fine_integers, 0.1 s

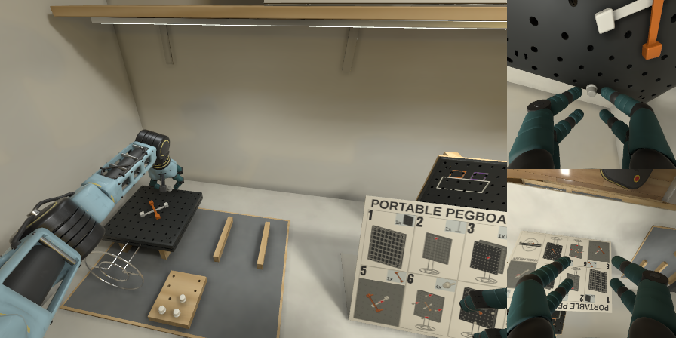R 382 -213 1155, 32 11 -94, -32 95 0, 55, tips 19 -36 131, 19 35 131, -19 36 131, -19 -36 131. L 644 539 980, 35 25 -90, -58 81 0, 24, tips 19 20 131, 19 -20 131, -19 -19 131, -19 20 131. Base. Head 21 34. Camera 136 33 1486, 77 30 -57, 36 -93 0
38231,-21266,115490,-4557,27627,777,5526,1858,-3602,13112,1857,3544,13108,-1857,3556,13076,-1857,-3551,13059,64376,53919,97959,-8242,25770,1922,2444,1861,2019,13140,1857,-2045,13124,-1857,-1931,13059,-1857,1981,13109,0,0,0,3695,5994

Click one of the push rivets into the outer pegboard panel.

38236,-21271,115483,-4554,27628,793,5553,1858,-3617,13113,1857,3573,13110,-1857,3542,13074,-1857,-3522,13071,64035,54427,99160,-8240,25767,1922,2419,1860,2006,13162,1857,-2112,13049,-1857,-1903,13038,-1857,2034,13123,1,8,0,3680,6000
